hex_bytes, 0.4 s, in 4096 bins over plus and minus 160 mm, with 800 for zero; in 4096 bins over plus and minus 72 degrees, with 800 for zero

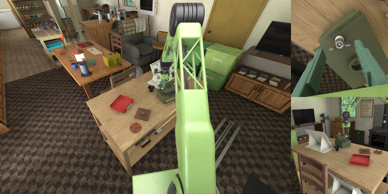R 168 689 913, 0 100 0, -11 -1 99, 54. Base. Head -8 43. Camera 892, 0 68 73, 100 0 0

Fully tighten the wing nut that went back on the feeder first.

7FF7FF8E98008008007B2800800800800800
